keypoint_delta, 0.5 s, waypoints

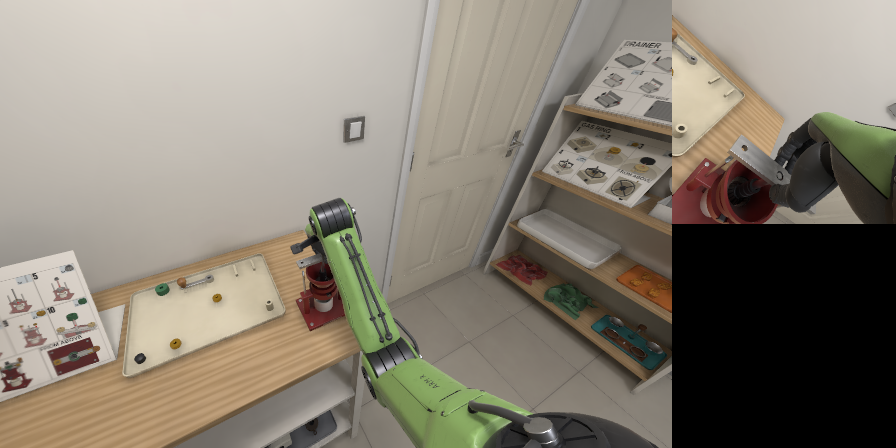R -34 502 526, 17 98 9, -42 -1 91, 19, tips 15 29 124, 24 63 126, 6 63 125, -10 43 55. Base. Camera 1581, 0 61 80, 100 0 0

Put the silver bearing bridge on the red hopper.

R499516499495500514507500487t502520493i498490497m499492497r500500500 B500500500
